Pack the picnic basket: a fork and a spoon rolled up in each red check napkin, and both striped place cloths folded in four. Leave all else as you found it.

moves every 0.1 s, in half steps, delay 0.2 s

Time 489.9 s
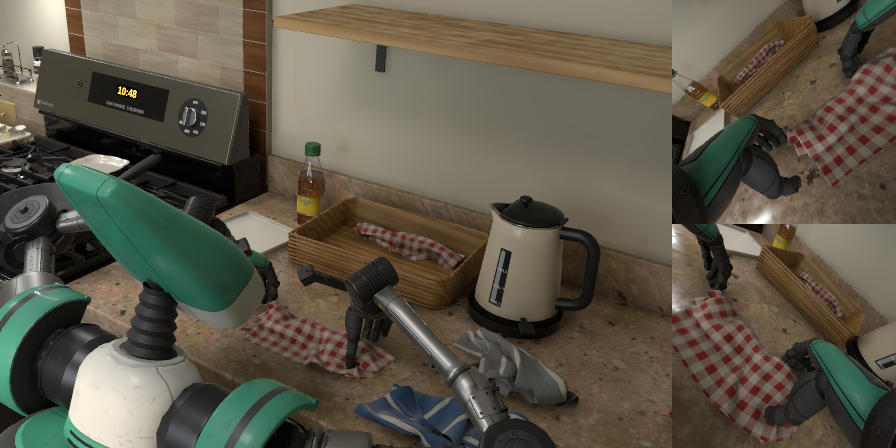C525 R518678507491600504522498598072t515503624i521590625m504590625r488591622l472592608e562657413 L471675532505600495432500427055t516488624i521418625m504418625r487417621l473416609e372646543

Rm500501500
hold
hold
hold
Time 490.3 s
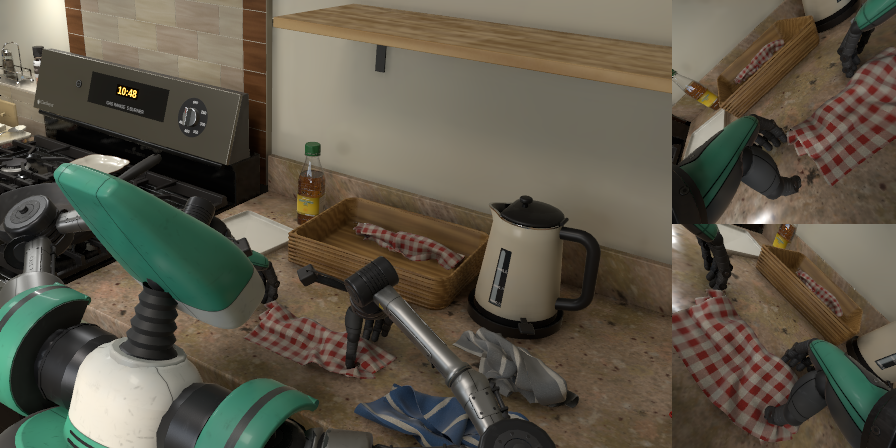C525 R518678507491600504522498598072t515503624i521590625m503591625r488591622l472592608e562657413 L471675532505600495432500427055t516488624i521418625m504418625r487417621l473416609e372646543

Rm500500501
Lt499501500i500499500l500499500
hold
L498498500
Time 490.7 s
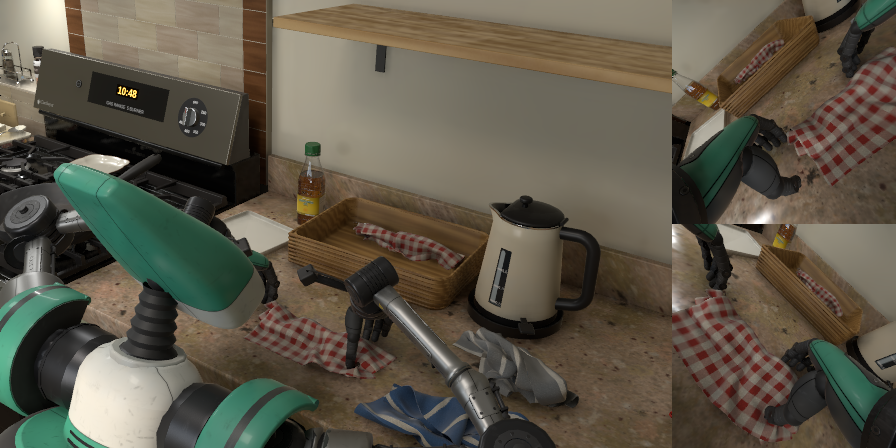C525 R518678507491600504522498598072t515503624i521590625m504591625r488591622l472592608e562657413 L471675532505600495432500427055t516488624i521418625m504418625r487417621l473416609e372646543

R500502500m501500500 L496492503t500501500i500499500m500499500r500499500l500499500
L496486503l499500500
L498480502t500503500i500497500m500497500r500497500l500498500
L502474502t500501500i500500501m500499500r501500500l500499500e505484497
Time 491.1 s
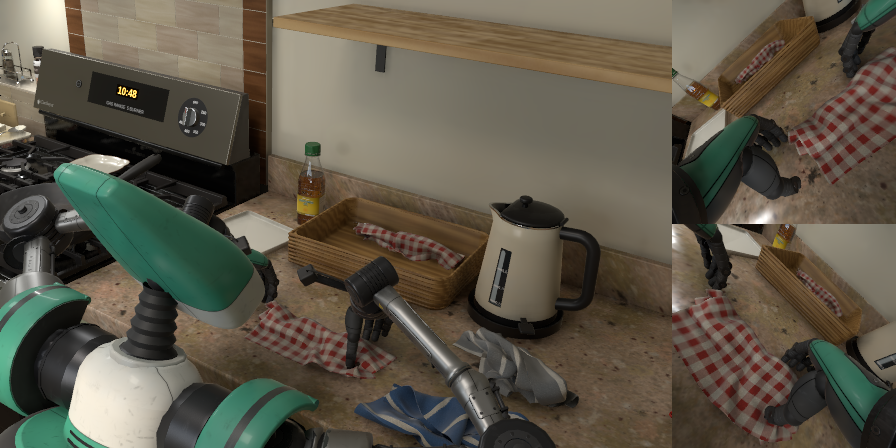C525 R518678507491600504522498598072t515503624i521590625m504591626r488591622l472592608e562656413 L471674533505600495432500427057t515489624i521417625m504418625r487417621l473414609e371646543

L510472498t500504500i500496500m500496500r500496500l501499500e510482500
L519474492t500501500i499500500m500499500r500499500l500498500e523482503
Rm500499500 L528484486500500498500t500504500i500496500m500496500r500496500l500497500e532486506
L535492483500502498500t501500500i500499500m500499500r500499500l500499500e532484506
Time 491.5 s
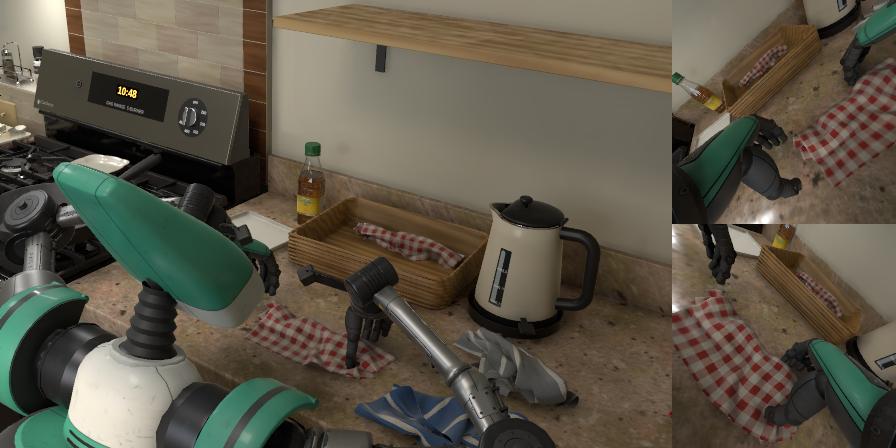C525 R518678507491600504522498598072t515503624i521590625m504591625r488591622l472592608e562656413 L472669533505600495432500427062t515492624i521415625m504415625r488414621l473413609e373643543

L539500480500502498500t500504500i500496500m500496500r500497500l500498499e536488507
Re500496498 L543502479499502496500t500501500i500499500m500499500r500499500l500499500
L543504479t500503500i500497500m500497500r500497500l499497499
Rt500500501 L538506478499502496500t500501500i500499500m500500501r500499500l499498499
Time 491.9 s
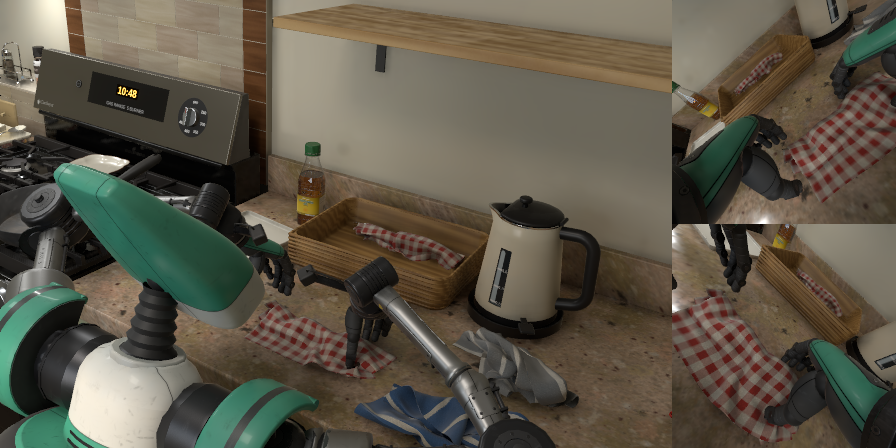C525 R518678507491600504522498598072t515503624i521590625m504591625r488591622l472592608e562657413 L480668529506600495431500428068t515494624i521412625m504412625r488411622l473411609e380640544

L529512482t500502500i500498500m500498500r500498500l500497499
L520514490
L513518493
L505522497
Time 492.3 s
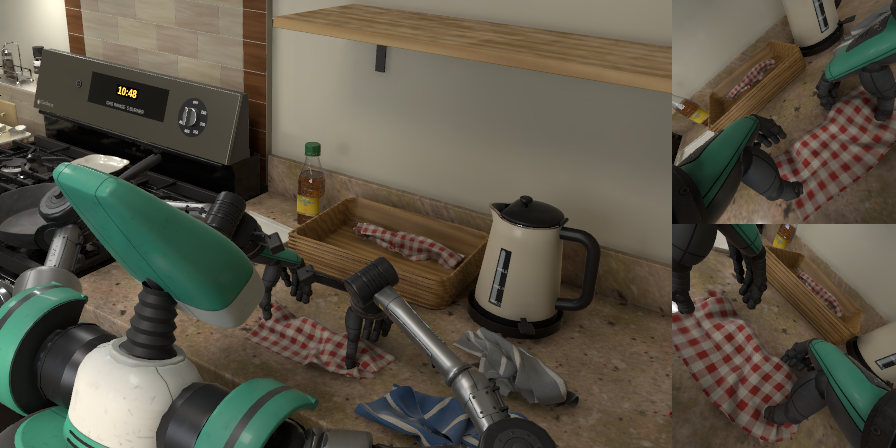C525 R518678507491600504522498598072t515503625i521590625m504591625r488591622l472592608e562656412 L487669525508600494430501428071t515496624i521410625m504410625r488409622l473408608e388639545

Rm499499500 L500522500
Rt499500499 L498522500
L500520498
L500518498
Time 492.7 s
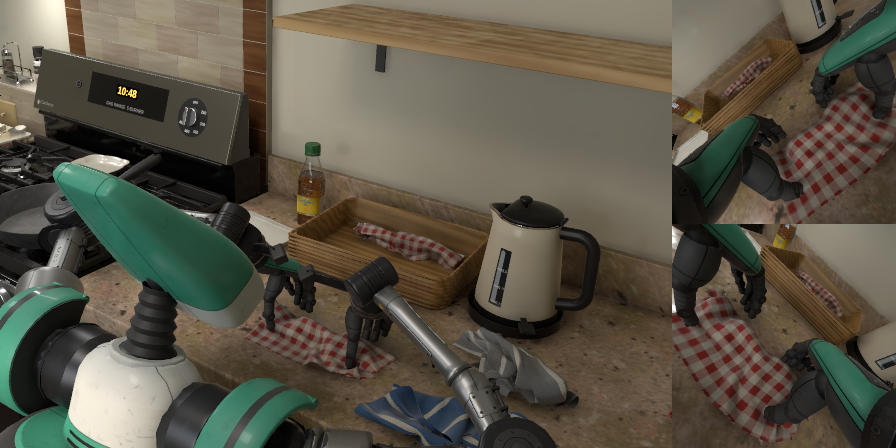C525 R518678507491600504522498598072t515503625i521590625m504590625r488591622l472592608e562656412 L488674524508600494430501428072t515497624i521409625m504409625r487409622l473407608e390640545

L500514500
L500510500
hold
hold
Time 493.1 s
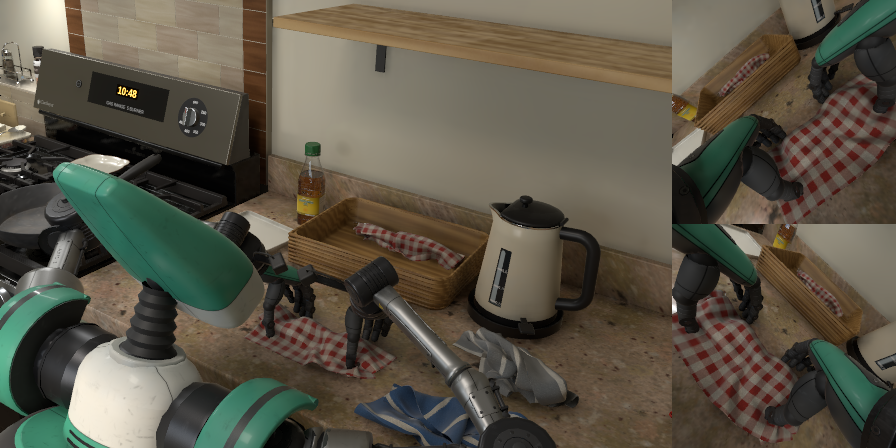C525 R518678507491600504521498598072t515503624i521590625m504590625r488591622l472592608e562656412 L488678524508599494430501428072t515497624i521409625m504409625r487409622l473407608e389642546

Rt500500501
Rm500500501
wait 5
Rt500501499
hold
hold
Rm500499500
hold
Rt500499501
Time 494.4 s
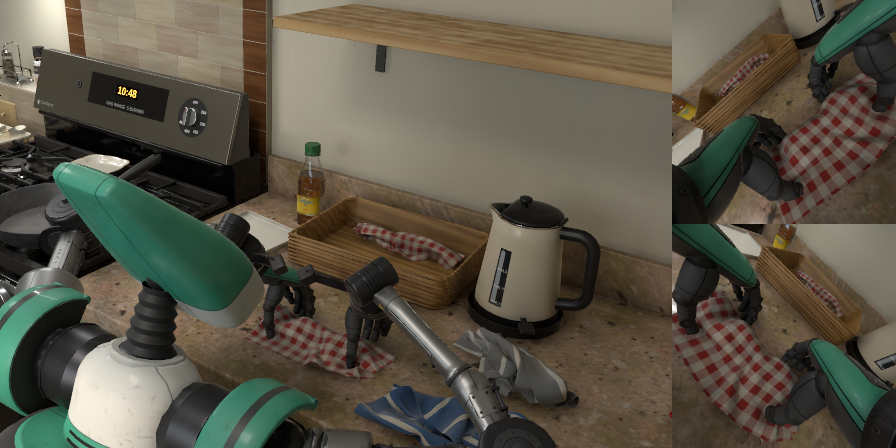C525 R518678507491600504522498598071t515503624i521590625m504590625r488591622l472592608e562656412 L488678524508599494430501428072t515497624i521409625m504409625r487409622l473407608e389642546

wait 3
Rm501500500
Rm500499500 Li500501500m500501500l500501500
Rt500501500i500498500r500496500l500496501
Rt500506500i500496500m500498500r500494500l500495501 Lt500498500i500502500m500502500r500502500
R500502498t500512500i499493500m500496500 Lt500496500i500501500m500501500r500506500l499505501
R499502496t501520499i499490500m500493500r500496500l500497500 Lt500491500i500504500m500502500r500506500
R499500496t501519498i500490499m500492499r500496500l500496500 L498500498t500497500i500504500m500504500r500503500l500503501
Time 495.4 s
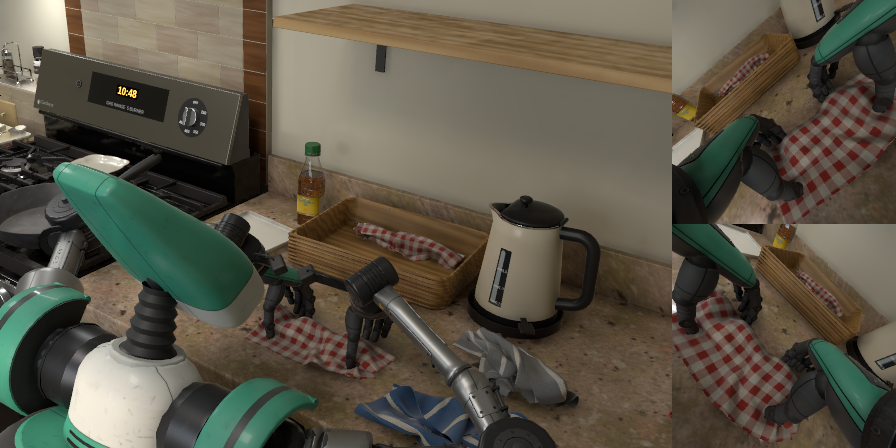C525 R518678507491600504522498598070t515504625i521588625m504590625r488587622l472588609e562656412 L488678524508599494430501428071t515497624i521410625m504410625r488409622l473408608e389642546

R499502496t501517497i500489499m500490499r500493500l500493500 Lt500495500m500503500r500503500l500503500
Ri500491499m500490499r500489500l500490500 L498500498t501488499i500507500m500505500r500504500l500504500
R499500496t500503500m500492500r500490500l500491500 Lt501479498i500511500m500506500r500505500l500504500
Rt499497501i500499500m500496500r500495500l500496500 L497498496t501481497i500512499m500508499r500505500l500504500
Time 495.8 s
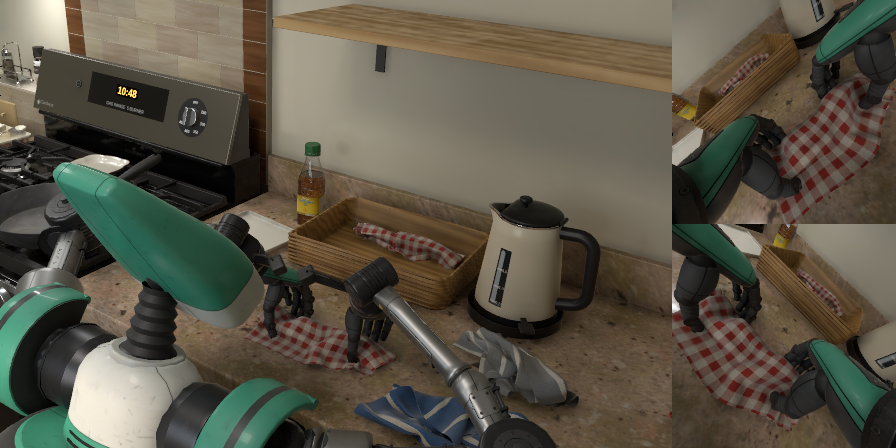C525 R518678506491600503522499598038t516525623i521575625m504581624r488581622l472582609e562656412 L488678524508599494430501428062t515490624i521414625m504414625r488415622l473413609e389642546

R499498496t499493502i500503501m500499501r500501500l500501500 Lt501484497i500512499m500509499r500507500l500507500
R499498496t499491501i500505501m500501501r500504500l500503500 Li500510499m500509499r500509500l500509500
R499500496t499495501i500501501m500499501r500500499l500500499 L498500498t500492499i500509499m500508500r500508500l500508500
R499500496t500501500m499500500r500495500l500496500 L497500496t500496500m500506500r500507500l500507500
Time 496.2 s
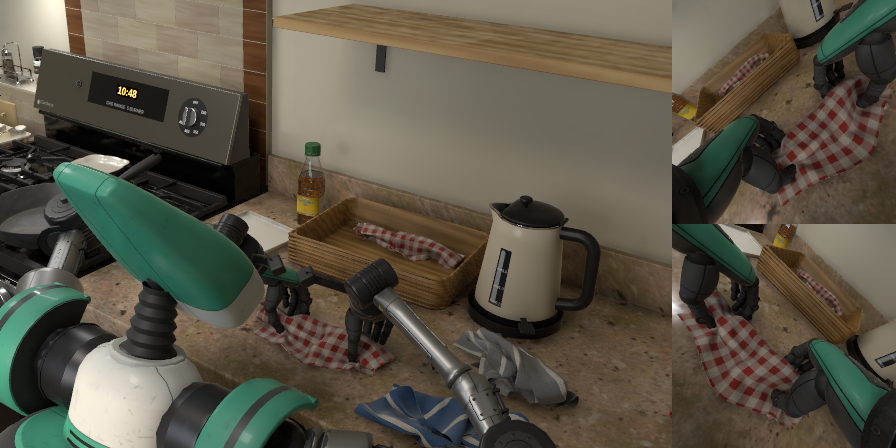C525 R518678506491600504522499598032t516526623i521571625m504574624r488573622l472575609e562656411 L488678523508599494430501428031t516470622i521426625m504422624r488422622l473420609e389642546

R499500494t500508499i500496499m500499499l500495500 Li500505499m500505500r500506500l500506500
Rt501514497i500493498m500497499 Lt499501501i500503500m500503500r500505500l500505500
R499500496t501519495i500490498m500495499r500498500l500498500 L498500498t499503501i500501500r500504500l500504500
Rl500498500 L497500496t500494499i500505500m500504500r500503500l500503500
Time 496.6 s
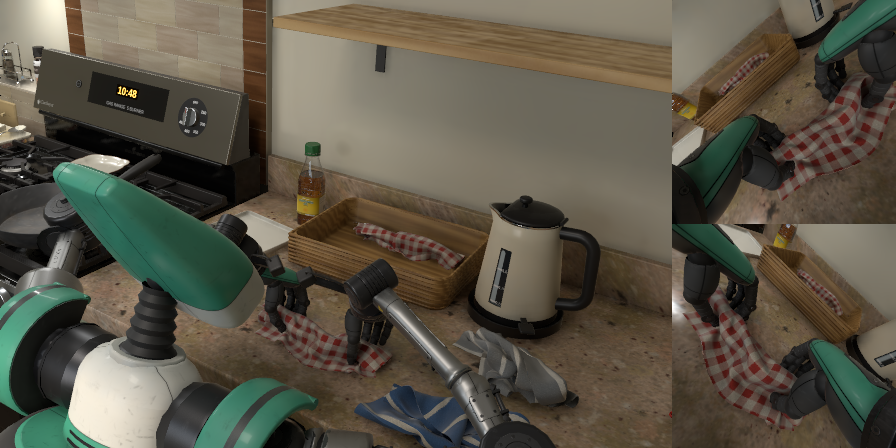C525 R517678505491600504522499598034t515524624i521572625m504575625r488571622l472573609e562656411 L487678523508599494430502428019t517465622i521432624m504430624r488432622l473430609e389642546

R497498496t501510497i500494499m500496499r500497500l500497500 Lt500490497i500507499m500504500r500503500l500503500
R499498496t500505499i500496499m500496499r500496500l500496500 L498500498t501487496i500509498m500505499
R499500496t500504500i500496500m500496500r500496500 L498500498t500488496i500510498m500505499r500503500l500503500
R500500498l500497500
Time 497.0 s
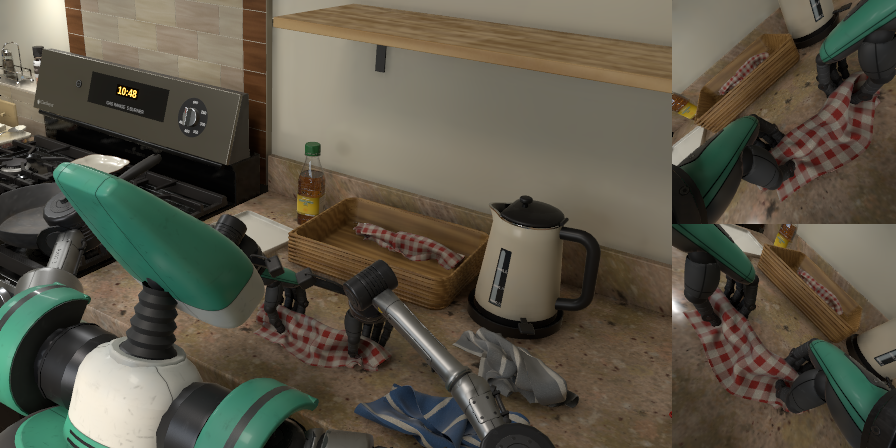C525 R517678504491600504522499598009t516542619i521562623m504570624r488568622l472570609e562656410 L487678523508599494430502428015t517464622i521434625m504434625r488436622l473434609e389642546

Rt500504499i500495499m500497500r500497500l500497500 Lr500502500l500502500
Rt500503499m500497500r500497500l500497500 Li500509498m500502500r500502500l500502500
Ri500495499r500497500l500497500 L500500498t500490497i500510497m500502500r500502500l500502500
Rt500504499i500495499m500498500
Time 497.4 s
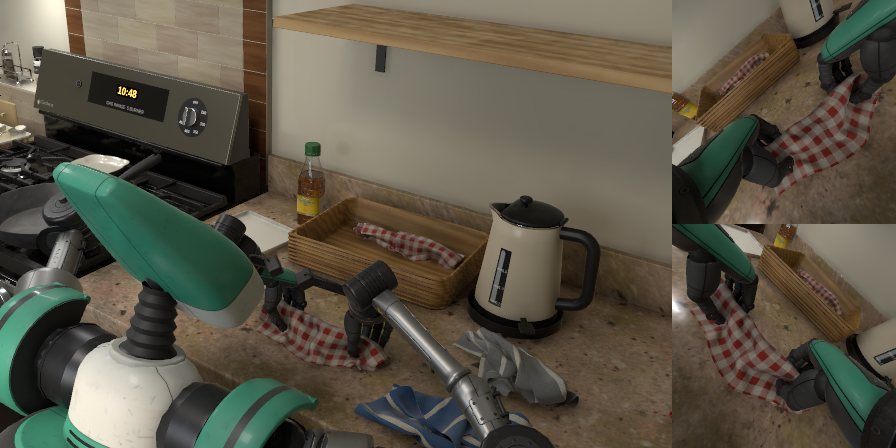C525 R517678504491600504522498598005t517543620i521561624m504565624r488564622l472566609e562656410 L487678522508599494430502428008t517460621i521436625m504439624r488439622l473437609e389642546

R500500498t500506499m500498500r500498500 Lt500489496i500510497m500502499r500502500l500502500
Rt500507498i500494498l500499500 Lt499489496m500502500r500502500l500502500
Ri500493498m500498500r500498500l500498500
Rt500508497i500492498m500498500
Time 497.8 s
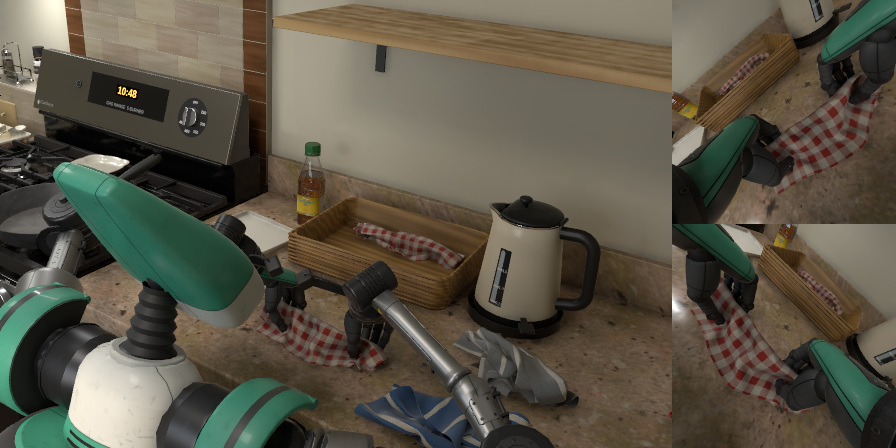C525 R517678504491600504522499598003t517543621i521560624m504562624r488561622l472563609e562656410 L487678522508599494430502428006t518460622i521438625m504441623r488441622l473438609e389642546

Rm500498500r500498500l500498500 Lt499488495i499510497r500502500l500502500
Ri499491498m500498500 Lm500501499
Rt500509497l500499500
Ri499490497m500498500r500499500l500499500 Lm500501500
Ri500489496r500498500l500498500
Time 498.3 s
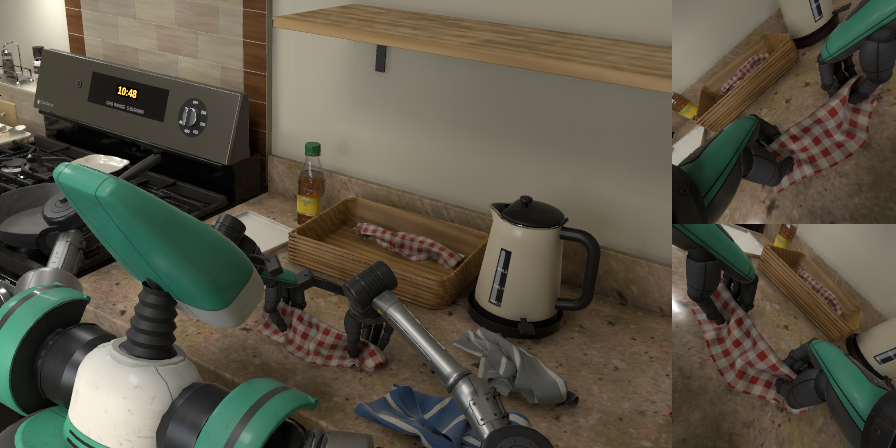C525 R517678504491600504522498598001t517545621i521561625m504560624r488558622l472560609e562656409 L487678522508599494430502428005t518460622i520438625m504442624r487442622l473440609e389642546

Rt500510496m500497499
Lt500486495i500511497
Ll499502500
Rt500511496 Lm500501500
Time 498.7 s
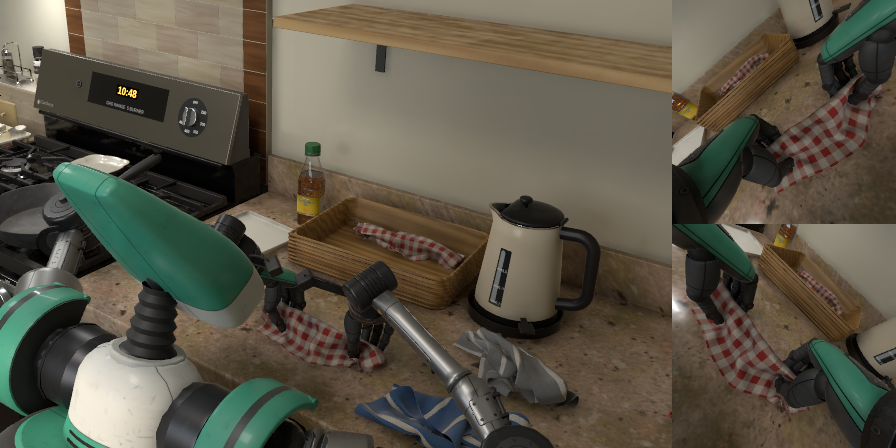C525 R517678504491600504522498598000t517544621i521560625m504558624r488556622l472558609e562656409 L487678522508599494430502428006t517461622i520438625m504443624r487443622l473440609e389642546

hold
Rr500499500l500499500 Li500511497r500501500
Ri500488496
Ll500502500
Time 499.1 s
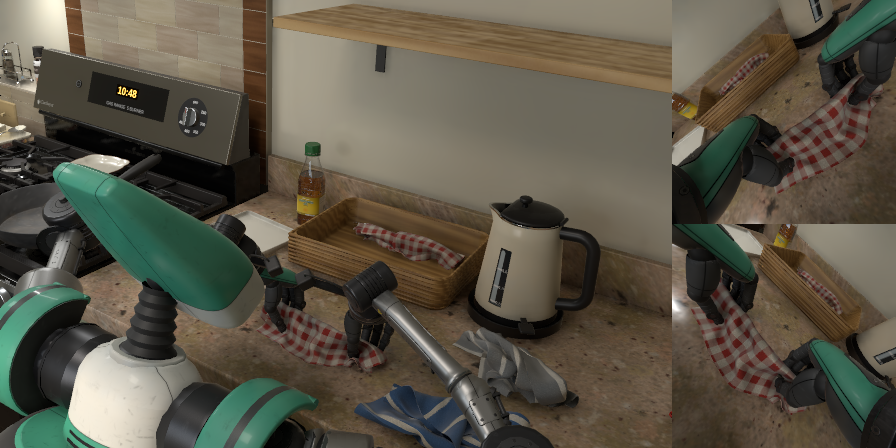C525 R517678504491600504522498598000t518544622i521560625m504558624r488556622l472558609e562656409 L487678522508599494430502428005t517461623i520439625m504444624r488443622l473441610e389642546

Lt500484494r500501499
Lm500501499
R498498500t499512495 Lr500501500
Rm500498500 L500500500i500511497m500501500r500501500
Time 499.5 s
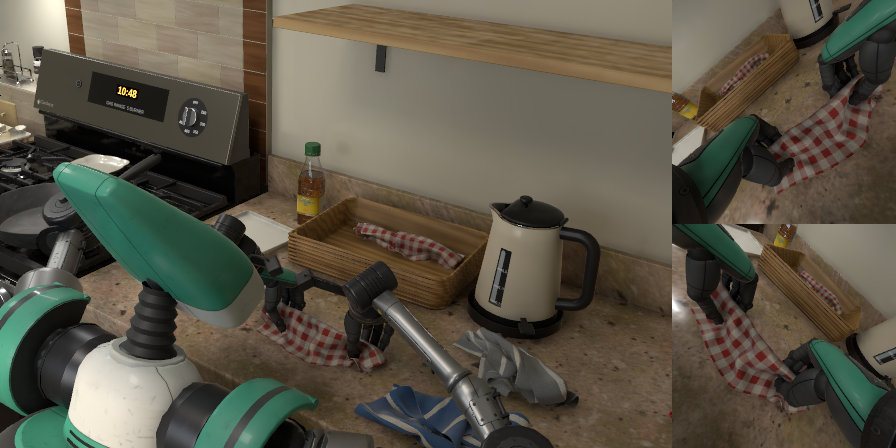C525 R517678504491600504522498598000t518544622i522560625m504558624r488555622l472557609e562656409 L487678522508599494430502428005t517462623i520439625m504444624r487444622l473441610e389642546

R500494500 L500496500
R500492500500500502500 L500492500l500502499
R500488502502500502500i499488496r500499500l500499500 L500486502t500483494i500512496r500501500
R500484502 L500482502502502502500m500502499
R500478502504500499500 L503476504506502501500r500501500
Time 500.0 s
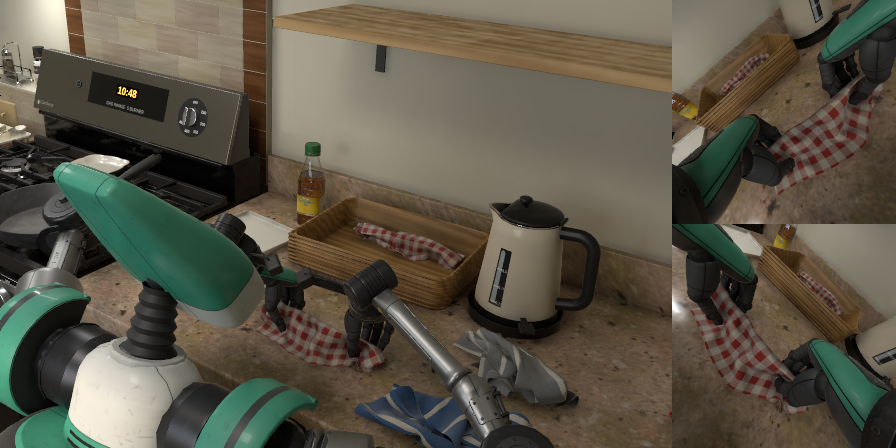C525 R517677504490599504522498598000t518544622i522560625m504557624r488555622l472557609e562656409 L487677522508599494430501428005t517462623i520439626m504444624r487445622l473442610e389642546

R501474504506500499500m501498499 L503470505508500498500l500502500
R501468506510500498500 L501466506509500496500i500513496r500501500
R500466508511500496500 L502462508511500496500
R500464510511500496500m500498499 L502460510511500496500e498480492
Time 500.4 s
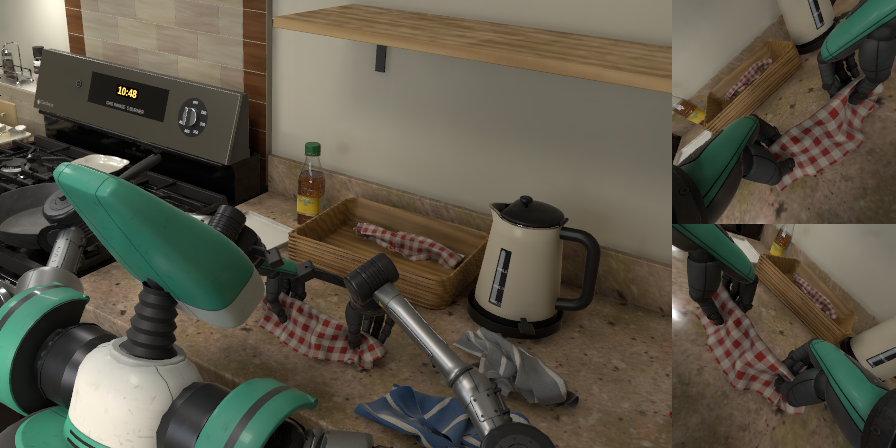C525 R517673504491599507522495597000t518544622i521560625m504557624r488554622l472556609e562655410 L487672523508600498430504429005t517462624i520439625m504445624r487445622l473442609e389640545

R502462512513500495500 L502460510511500496500t500482493l499502499e493480493
R503464514515500493500 L503462514513500493500r500501500
R502464520517500492500 L504462520517500492500
R504468528518500490500t499507498i499491498m500499500 L506466527518502490500l500502500
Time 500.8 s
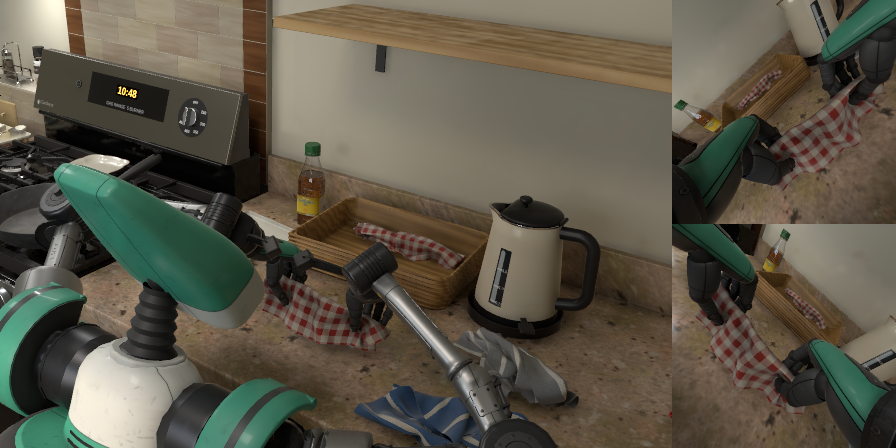C525 R518666507494599516522486597000t518544622i521560625m504557624r488554622l472556609e562654411 L487664526512599506430512430005t517462624i520440626m504445623r487446622l473443610e389636544

R508468537520500488500t498505498i499492498m499500500 L508468537520502488500
R507470543522500487500t499507497i499491497m500499500e499490516 L509470543522500487500
R507472545524500487500t499510496i500489496m500498499r500499500l501499500 L507470545524500487500
R508472541524500487500t500512495i500488496 L507472542524500487500
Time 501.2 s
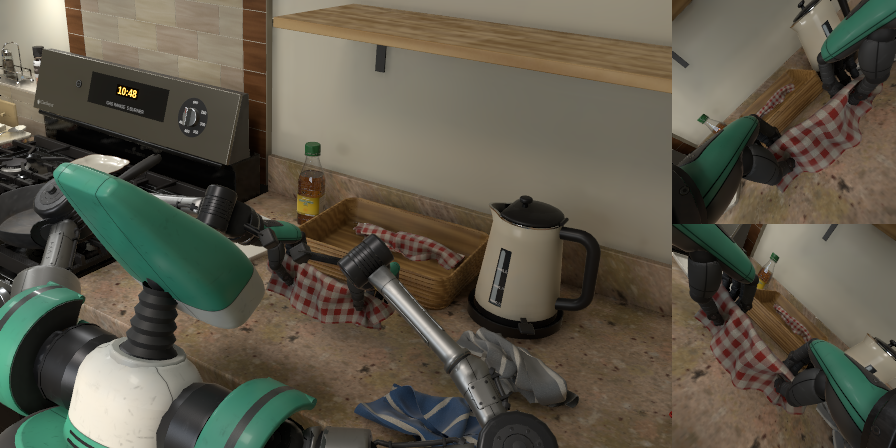C525 R520658513502596529521472594001t517543623i521560626m504558624r488554622l472556609e562652413 L489657532519596518431527433005t517462624i520440626m504445623r487446622l473443610e386635543

R508476537520500488500t500514494i500487496m500497499 L508474537522500487500
R506480529516500490500 L506480531516502490500
R504486520511500494500 L504488522511502494500e491500498
R500492510507500496500t499510496i499488496m500498499 L502494510505500495500
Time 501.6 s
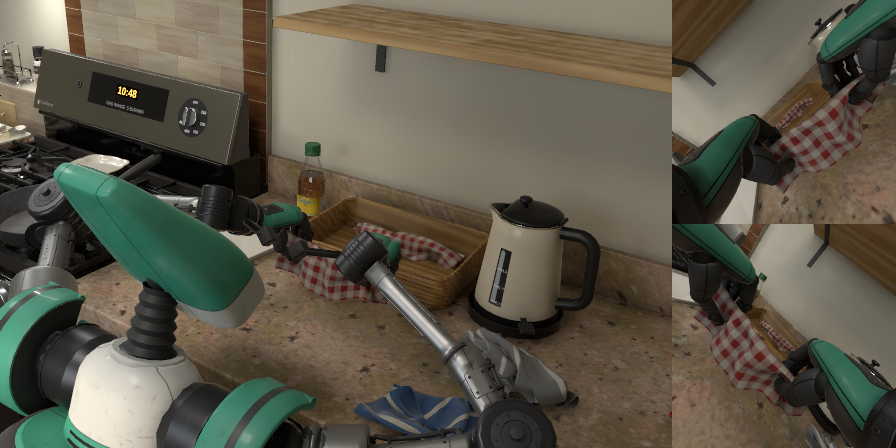C525 R522652523511590543517455588000t518544622i521560626m504557624r488553622l473555609e561651417 L491650541528590534434544439005t517462624i520440626m504445623r487446622l473443610e384637543

R499496504t499509497i499489496
Rt499511496i499488496 L500500500
Rt500513494i499487495
Rt499511495i500488496
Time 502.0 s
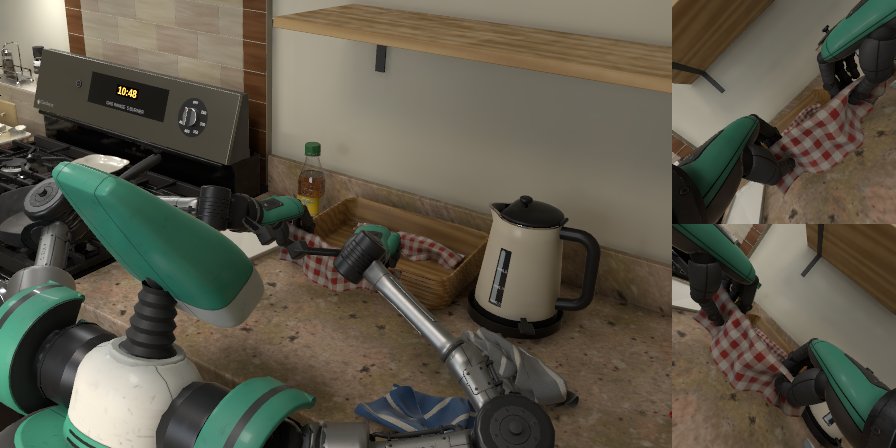C525 R522650526514586548516450585000t518544622i521560626m504556624r488553622l473555609e561651418 L492648545531587538436549441005t518462624i520440626m504445623r487446622l473443610e382637543

Rt500513494 L500498498
Rt500514494i500487495m500497499
hold
hold
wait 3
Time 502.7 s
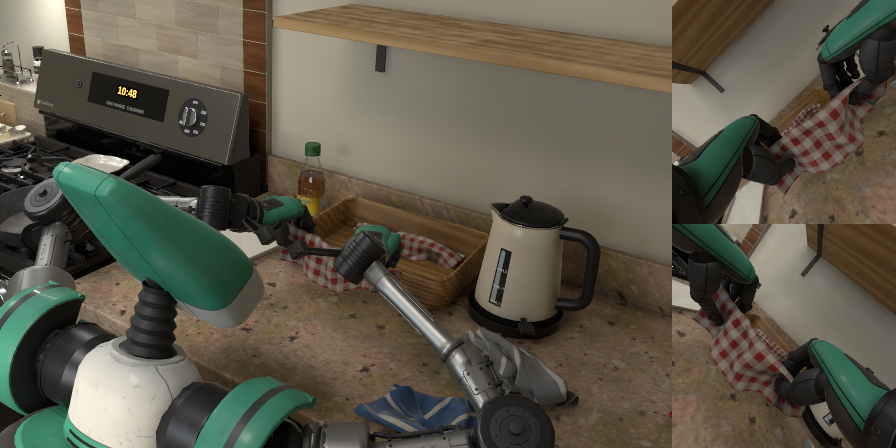C525 R522650526514586548516450585000t518544622i522559626m504556624r488553622l473555609e561651418 L492648545531587538436549441005t518462624i520440626m504445623r487446622l473443610e382637543

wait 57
R503498504 L503498504502500500500
R506496511 L506496511
R511494524502500500500 L511494524502500500500
R516492536505500497500 L517490535504500497500
R522488547505500497500t499511495i499489496m501499499 L524488546505500497500
R527486552507500496500t499509497i499490497m501499500 L527486552507500496500
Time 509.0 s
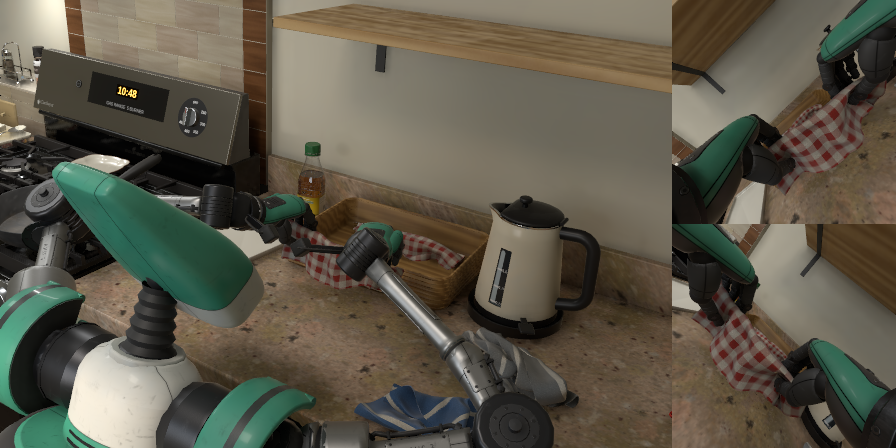C525 R524649529514586549516449585000t518544622i522559626m504556624r488553622l473555609e561651420 L493648547532586539436550442005t518462624i520440626m504445623r487446622l473443610e383637543

R528486556507500496500t499511495i499489496 L528486556507500496500e515498501
R528486557507500494500t499513495i499487496m500498499 L528486556507500494500
R528486557507500494500t500514494i499487495 L528486556507500494500
R530488555507500496500 L530490555507500494500
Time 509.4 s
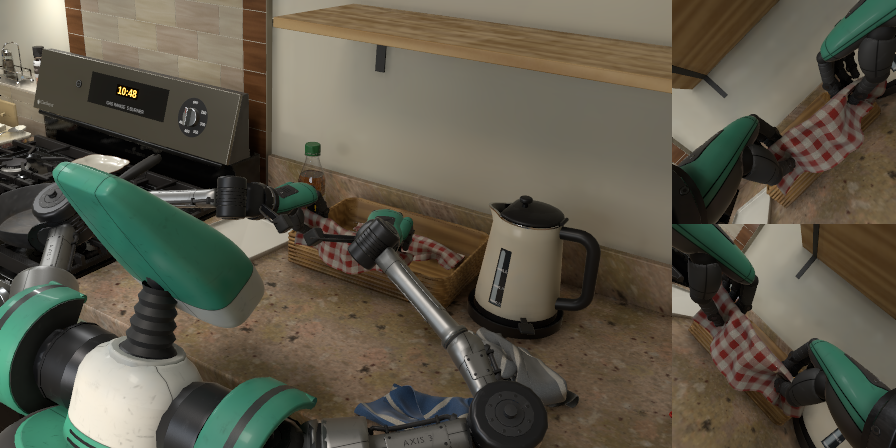C525 R529647539516584552515445582000t518543623i521560626m504556624r488553622l473555609e561652426 L499645558534584543437554444005t518462624i520440626m504445623r487446622l473443610e385638544

R532494555507500496500 L532496555507500494500
R532498555507500494500 L532498555507500496500
R532500557507500494500 L532500557505500497500e525504503
R532500557507500496500e490498531 L532500557505500495500e526504505
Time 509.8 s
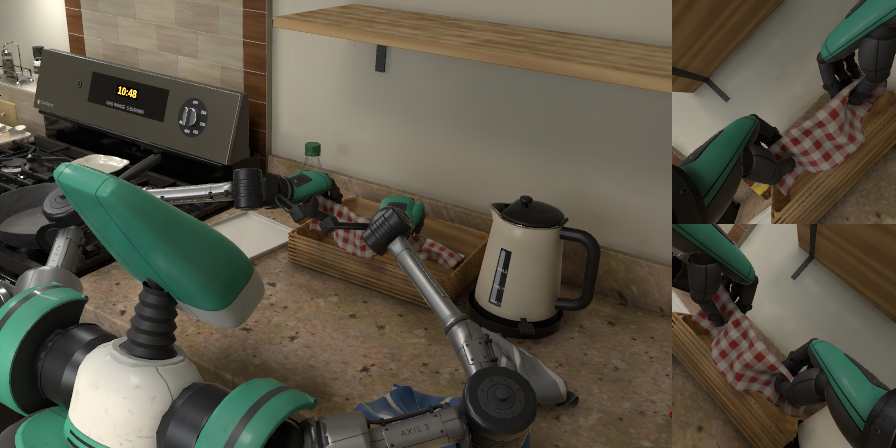C525 R536645552518581556513441580000t518543622i521559626m504556624r488553622l473555609e559652434 L506643570537580547439559447005t518462624i520440625m504445623r487446622l473443610e390640545

R532500555507500496500 L534502554507500494500e527506503
R534498554507500496500 L533502552507500494500
R534504554507500496500 L533506552505500495500
R531506553507500494500 L533508552505500495500
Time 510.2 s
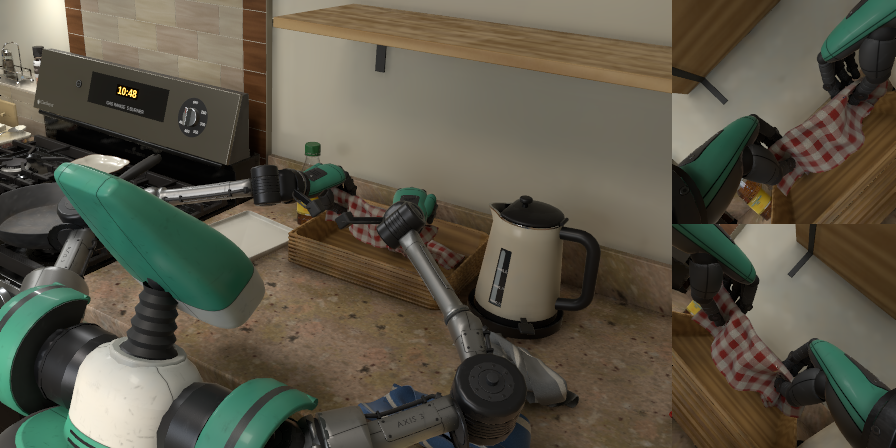C525 R544645564521578559512438577000t518544622i521559626m504556624r488553622l473555609e558652441 L513643583539578550440562450005t518462624i520440625m504445623r487446622l473443610e396641546

R529516551505500495500 L531516551505500497500
R529522549505500497500 L529522549504500497500
R530528547504500497500 L530530547504500497500e533516499
R530530545504500497500 L529532543504500497500e535516499
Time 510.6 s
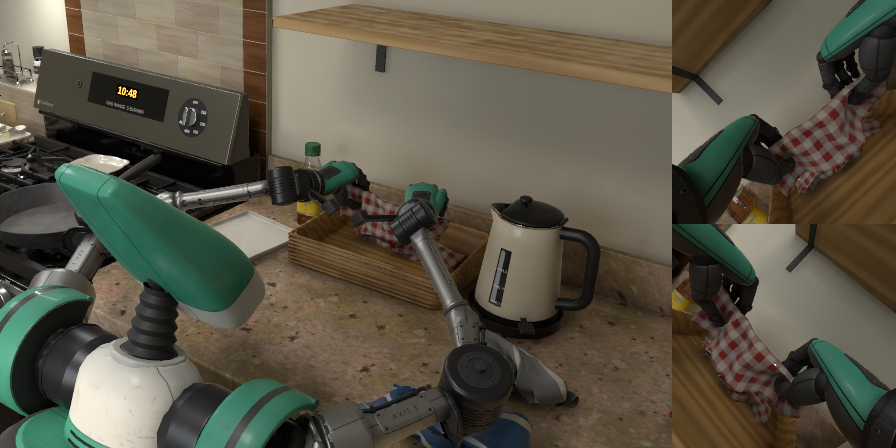C525 R551647575523575562510435575000t518544622i521559626m504556624r488553622l473555609e555654448 L520645594541575552442566452005t518462624i520440625m504445623r487446622l473443610e403644546

R524530538504500497500 L524532538504500497500e528518498
R519532531 L519534531e524520499
R513528524502500498500 L513530522502500498500e518518500
R509530514 L509532514e513518501
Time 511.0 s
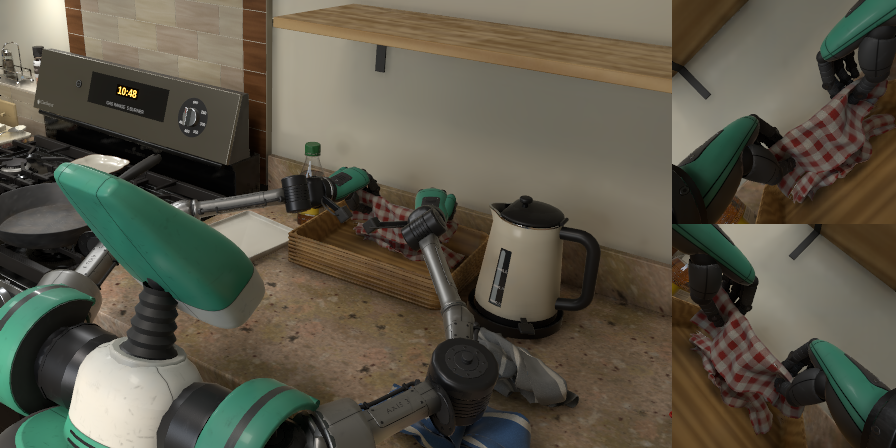C525 R557653585524573563509433574000t518544622i521559626m504556624r488553622l473555609e551656454 L527652604542573554443567453005t518462624i520440625m504445623r487447622l473443610e410648546

R506528507t499508497i499490497m500499500 L506528507
R503528504t498503499i499493498m500500501 L503528504
R501522504t498505499 L502524502
R500518502t498504499 L500520502
